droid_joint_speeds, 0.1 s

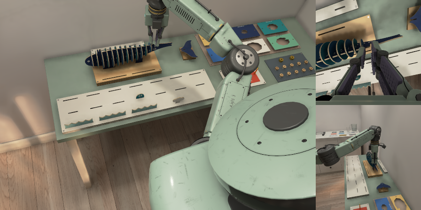R joints 44 104 -81 76 101 -102 -129, 809 -54 134, 0 -1 -100, -29 -96 1, 12. Torso joints 556. Base. Camera 48 266 971, 47 -24 -85, -31 -94 9

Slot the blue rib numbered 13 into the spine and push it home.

[0.01, -0.07, -0.03, 0.06, -0.06, 0.05, 0.03, 0.90, 0.000, 0.000, 0.000, 0.00]
